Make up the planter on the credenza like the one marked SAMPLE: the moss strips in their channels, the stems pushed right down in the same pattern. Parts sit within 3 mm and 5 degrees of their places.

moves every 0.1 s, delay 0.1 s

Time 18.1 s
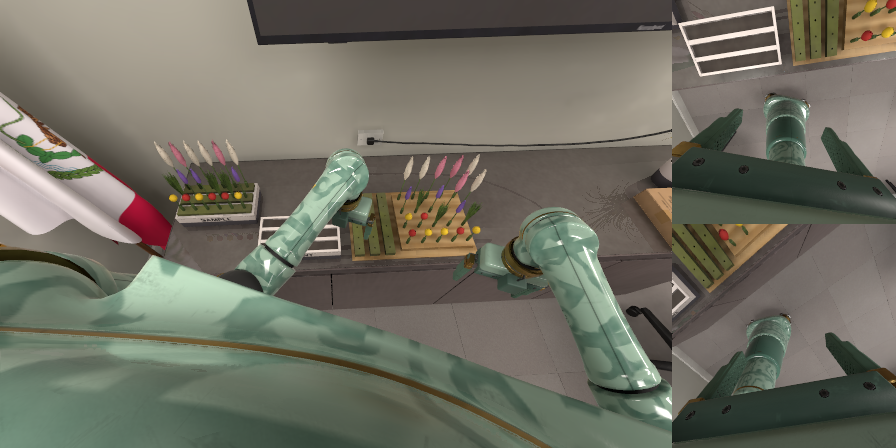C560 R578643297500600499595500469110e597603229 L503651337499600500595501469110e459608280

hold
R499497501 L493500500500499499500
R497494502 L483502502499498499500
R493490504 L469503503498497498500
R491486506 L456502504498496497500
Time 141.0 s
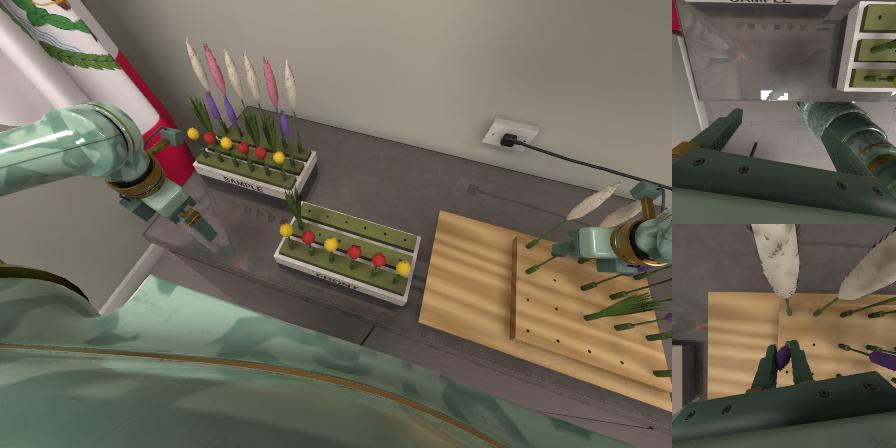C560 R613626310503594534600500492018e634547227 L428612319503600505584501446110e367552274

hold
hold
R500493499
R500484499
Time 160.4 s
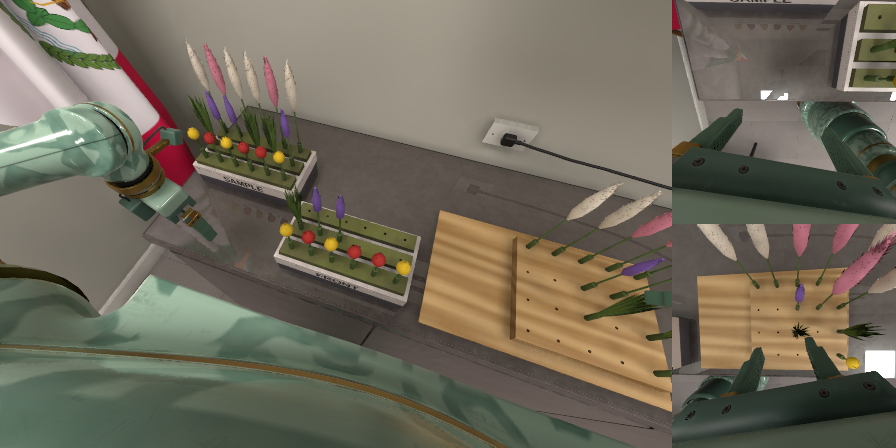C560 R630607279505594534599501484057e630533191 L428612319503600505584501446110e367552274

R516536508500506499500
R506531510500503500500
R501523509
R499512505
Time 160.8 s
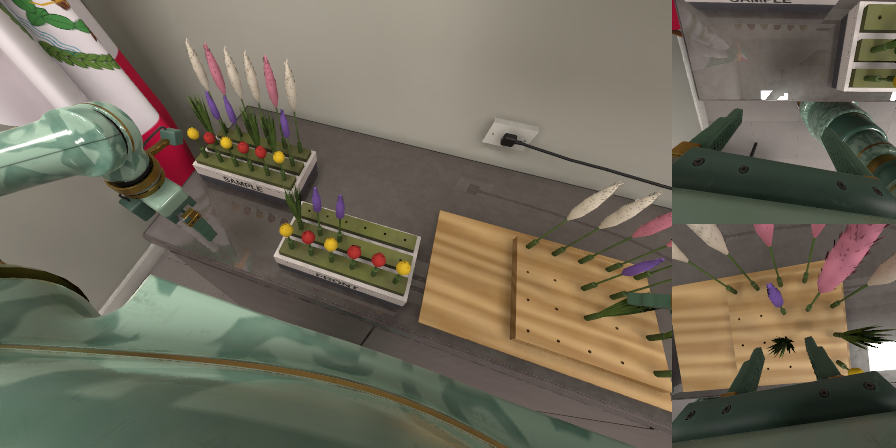C560 R636621282508594533597501475057e632537198 L428612319503600505584501446110e367552273

hold
hold
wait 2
R499500500500500500473
hold
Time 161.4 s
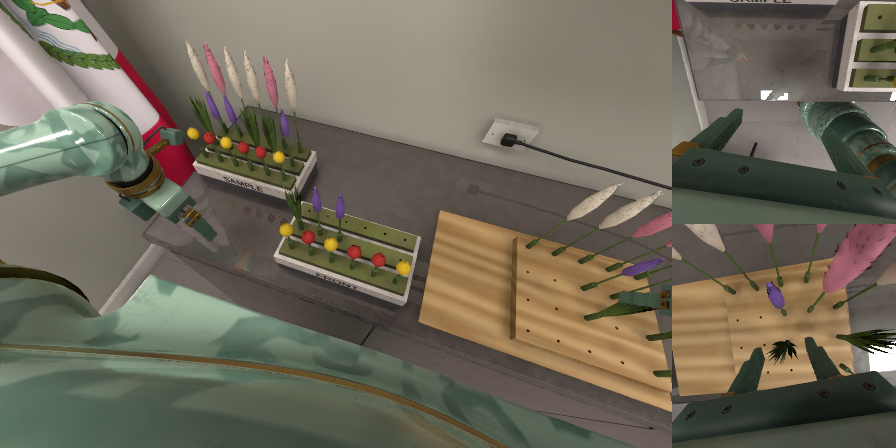C560 R636623283508594533597500475057e633539200 L428612319503600505584501446110e367552274

R500500500
hold
R500496500
R500488500
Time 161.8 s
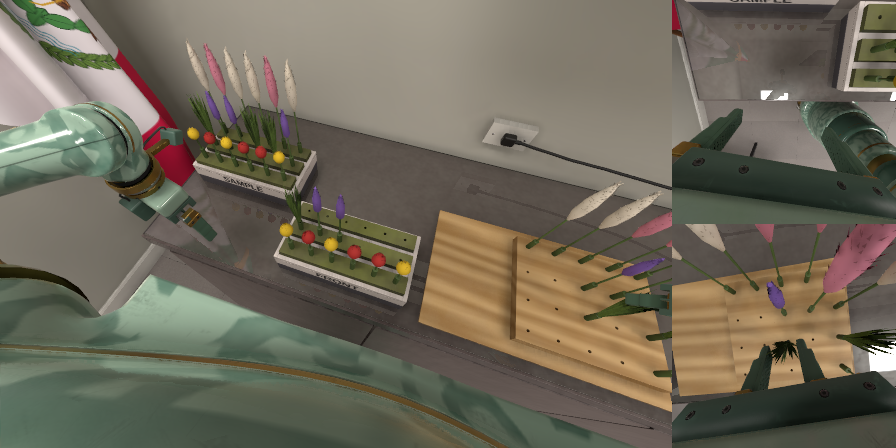C560 R636623283508594533597500475034e633539200 L428612319503600505584501446110e367552274

R499478500
R498467500
R493461501500498500500
R481465504500494500500
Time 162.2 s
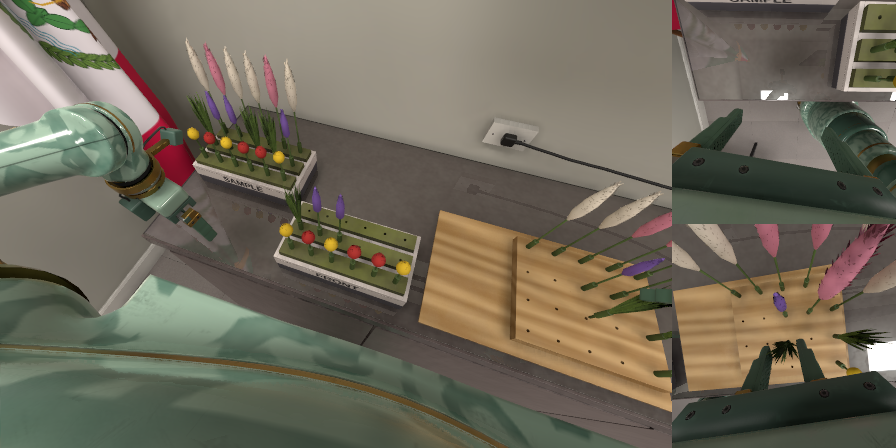C560 R636614283508594533597500475034e632536197 L428612319503600505584501446110e367552274

R468473509500489500500
R458480512500486500500
R451485513500484500500
R447490513500483500500
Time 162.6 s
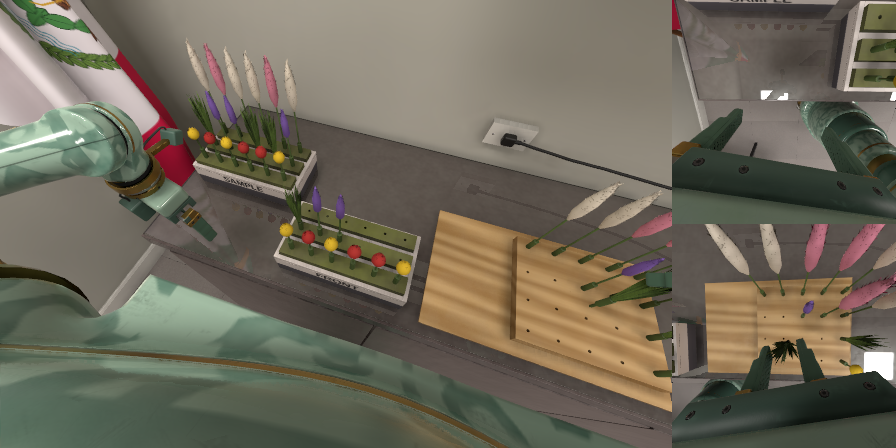C560 R623601286504594534599500490034e632535197 L428612319503600505584501446110e367552274

R447493514500482500500
R448496515500483500500e505509534
R447499516500483501500e503508540
R448500516500483500500
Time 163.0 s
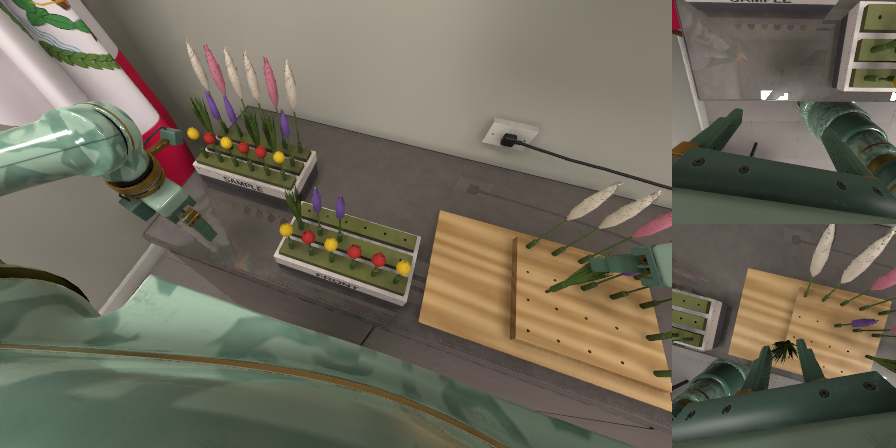C560 R600598292495594534599500516034e634539209 L428612319503600505584501446110e367552274

R448501514500484500500
R448501515500485500500
R448501515500485501500
R448502515500486501500
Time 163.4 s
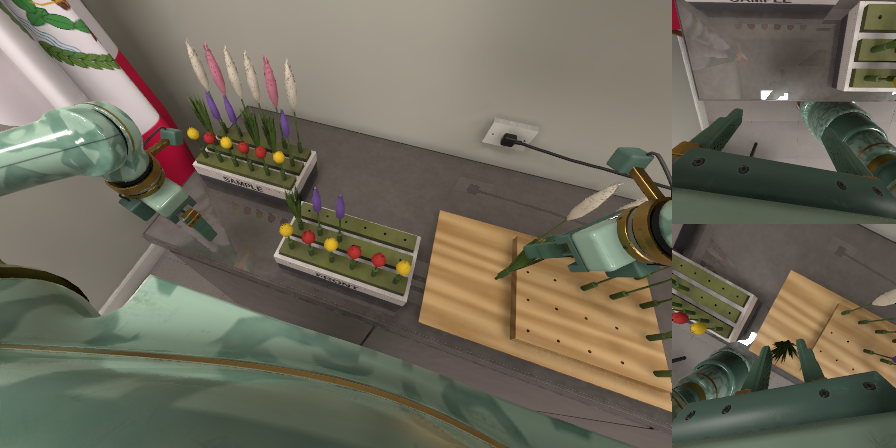C560 R577598299487594531592499540034e634544230 L428612319503600505584501446110e367552274

R448502515500486500500
R448501515500485500500
R448501515500485500500
R448501515501484500500
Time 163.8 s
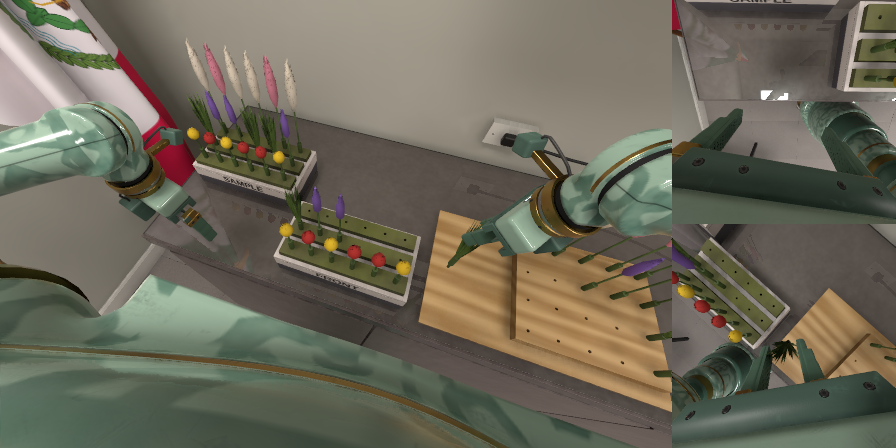C560 R554599306480594527581500559034e626549252 L428612319503600505584501446110e367552274

R448502515501483501500
R449503514500483501500
R450503514500484500500
R451502514500486500500
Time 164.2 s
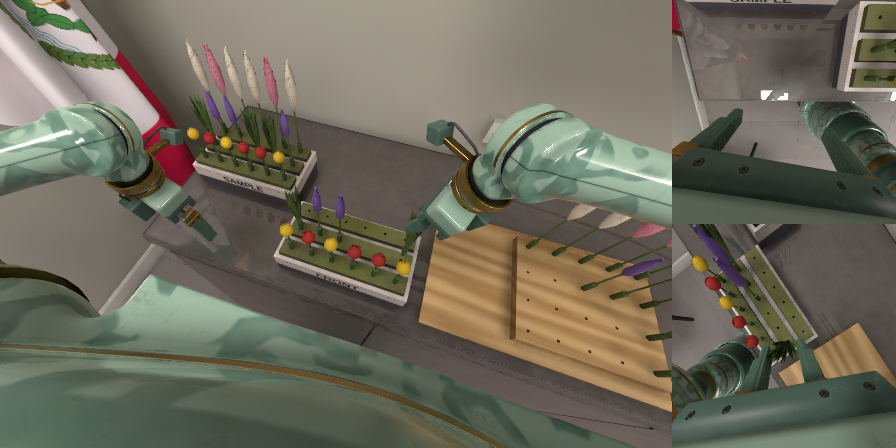C560 R528601313473594520561500580034e607552276 L428612319503600505584501446110e367552274

R457502512500490501500
R471501509501495501500
R484501505501498501500
R494500502
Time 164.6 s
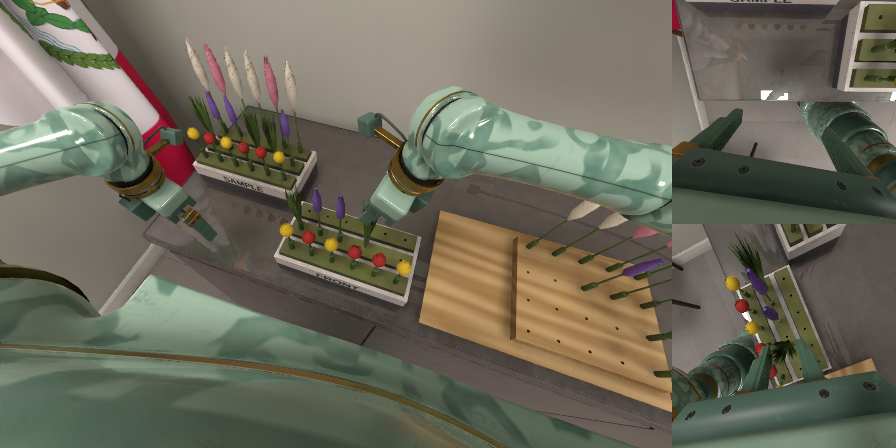C560 R512601318471594517550500587034e596553283 L428612319503600505584501446110e368552274

hold
hold
hold
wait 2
R500501500
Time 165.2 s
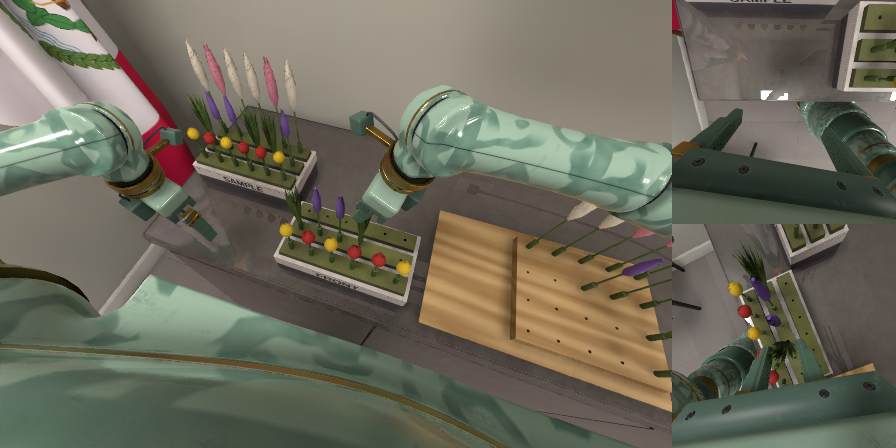C560 R511602318470594517550500587034e595553284 L428612319503600505584501446110e367552274

R500503499
R500505499
R501505500
R501505500
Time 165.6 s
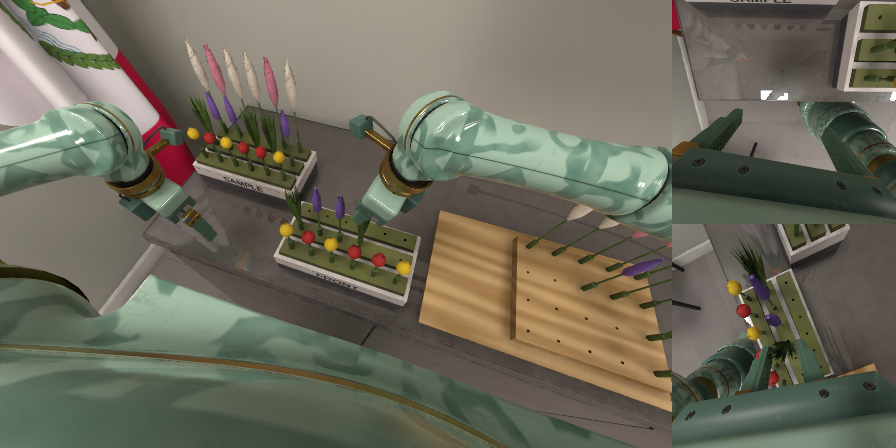C560 R511603318470594517550500587034e595554283 L428612319503600505584501446110e367552274

R500505499
R500505499
R500505500
R500505500
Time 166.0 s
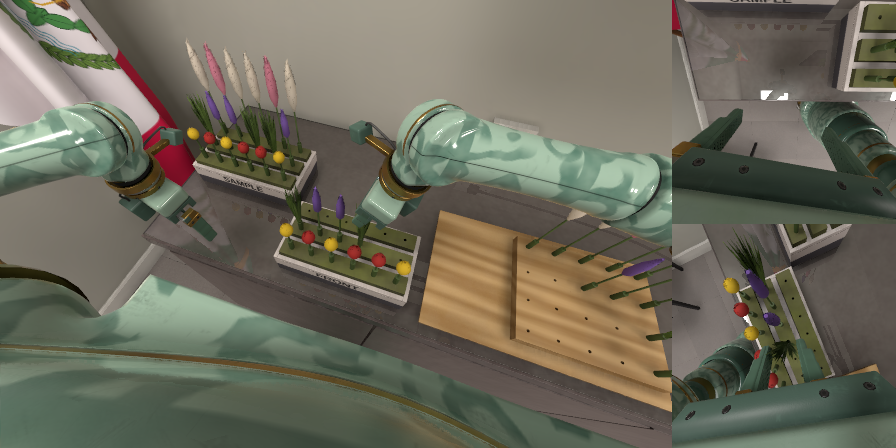C560 R511606318470594517550500587034e595556283 L428612319503600505584501446110e368552274

R500505500
R500505500
R501504500
R501504500
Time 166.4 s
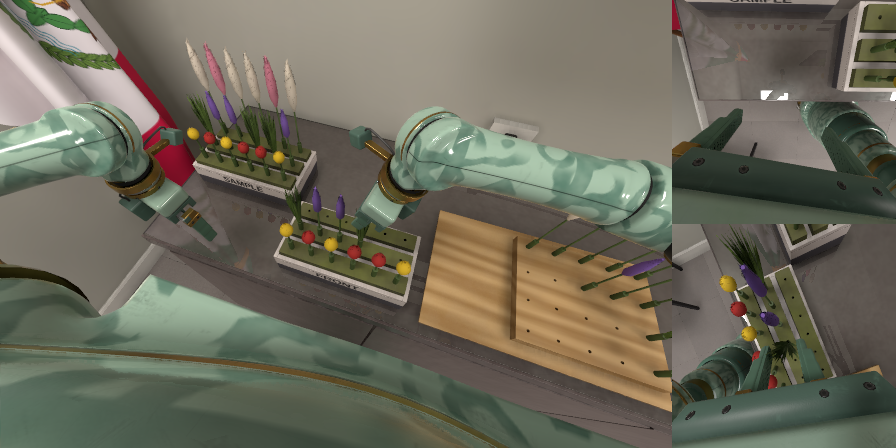C560 R511608318470594517550500587034e595558283 L428612319503600505584501446110e368552274

R500505500
R500504500
R500500500
hold
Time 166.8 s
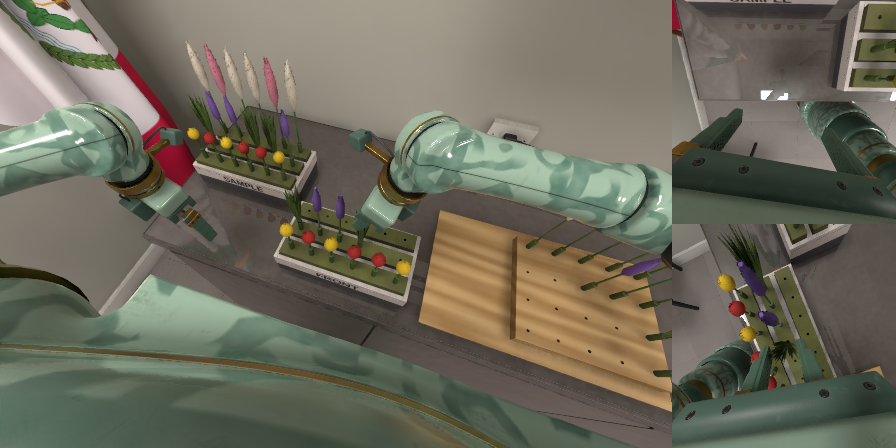C560 R511609319470594517550500587034e595559282 L428612319503600505584501446110e368552274

hold
hold
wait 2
R501500499500500500524
hold
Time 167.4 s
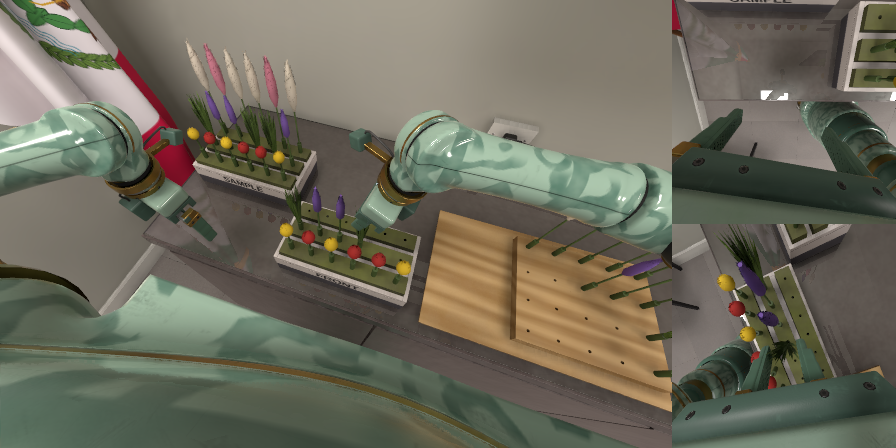C560 R511609318470594517550500587036e595558282 L428612319503600505584501446110e368552274

hold
R499499500
R501499499
R509499495
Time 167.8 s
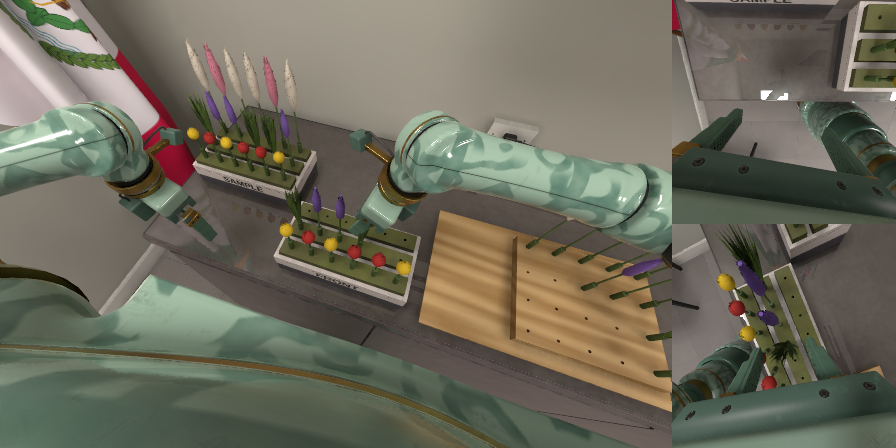C560 R511609318470594517550500587058e595558282 L428612319503600505584501446110e367552274

R520499491
R534499486500501500500
R544499483500503500500
R550499483500506500500
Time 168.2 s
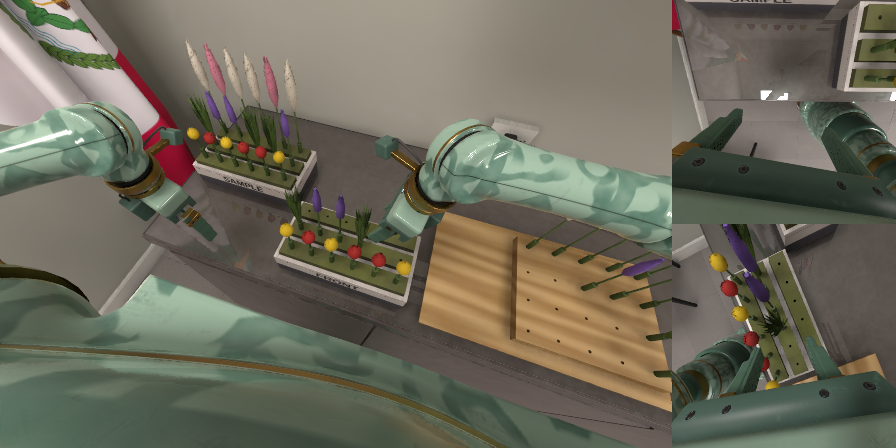C560 R522609314470594518551500586058e603558277 L428612319503600505584500446110e368552273

R552500484499509500500
R553501486499512500500
R553501487500514500500
R553501488500515499500
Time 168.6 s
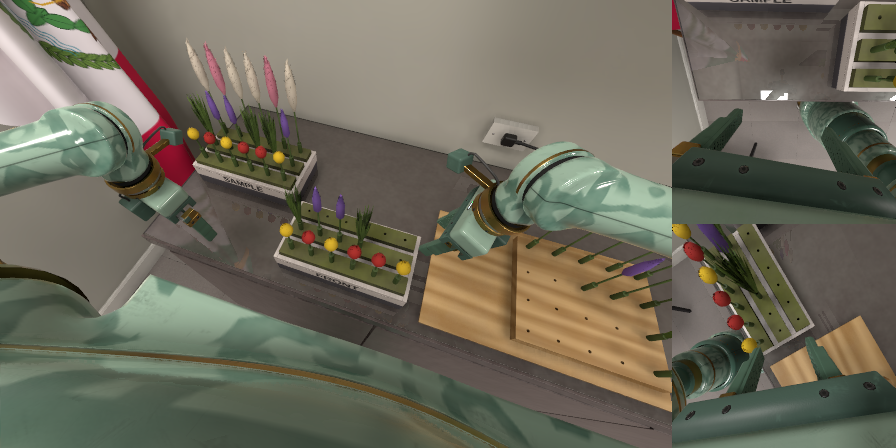C560 R545609307473594522563500577058e620556260 L428612319503600505584500446110e367552273

R553501487499515499500
R553501485499516500500
R552500484500516500500
R553499483500516500500
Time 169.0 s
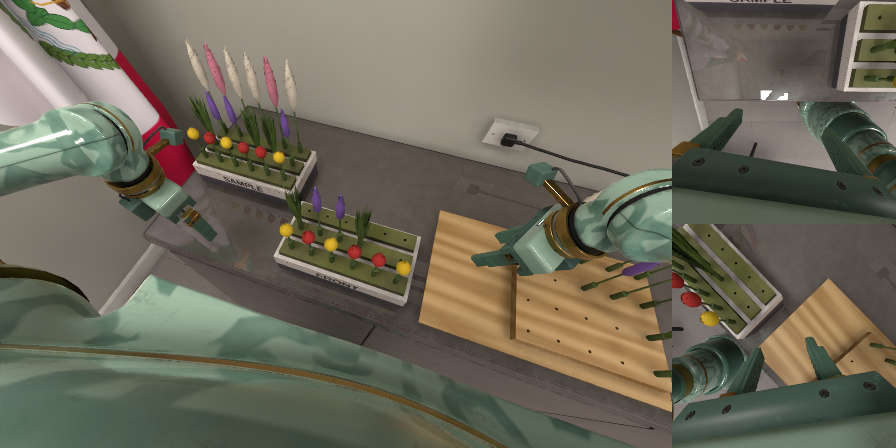C560 R568609301479594527580500560058e630551239 L428612319503600505584500446110e367552273

R552498482500516500500
R551497480500515500500
R551496480500515499500
R551496480500515499500
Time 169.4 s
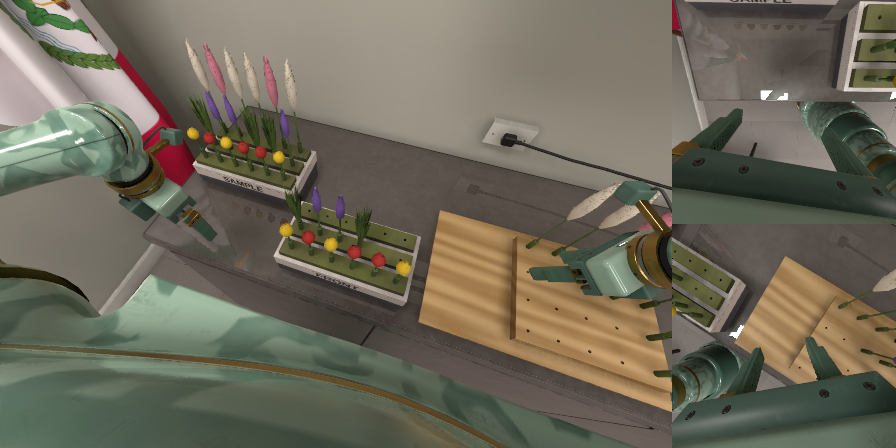C560 R592608293486594532592500540058e635545217 L428612319503600505584500446110e367552274

R551496480500514500500
R550496480500514500500
R550497480500515500500
R550497480500515500500
